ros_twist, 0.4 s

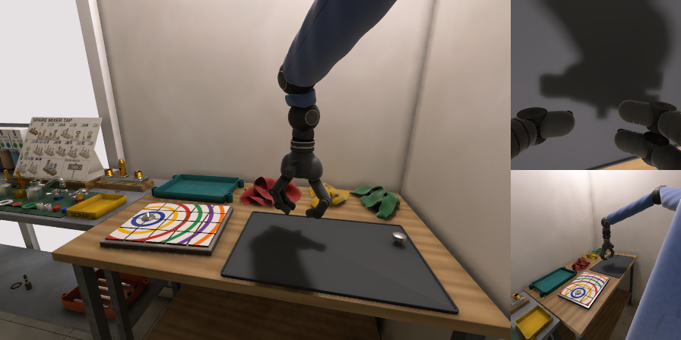R 785 -333 79, 0 0 -100, 1 100 0, 38, tips 0 -31 159, 15 30 160, -15 29 160. Base. Camera 225 -571 390, 79 54 -29, 56 -83 -1

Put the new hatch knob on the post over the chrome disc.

twist: {linear: {x: 0.116, y: -0.255, z: -0.001}, angular: {x: 0.01, y: 0.00, z: 0.63}}
gripper: {position: 0.038}
thumb: {thumb_x: 0.000, thumb_y: 0.000, thumb_z: 0.000}
index: {index_x: 0.000, index_y: 0.000, index_z: 0.000}
middle: {middle_x: 0.000, middle_y: 0.000, middle_z: 0.000}
cmd_vel: {linear: {x: 0.000, y: 0.000}, angular: {z: 0.000}}
